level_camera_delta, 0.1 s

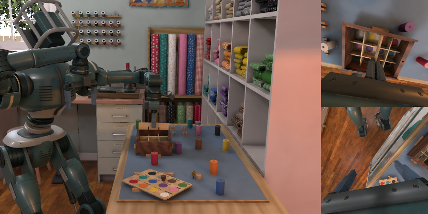R -309 293 1342, 0 100 0, 66 0 75, 110. L -25 440 1574, 0 100 0, 1 0 -100, 3. Base. Camera 560, 0 22 98, 100 -1 0

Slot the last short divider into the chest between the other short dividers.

R500500500 L500505499500499500497 B500500500
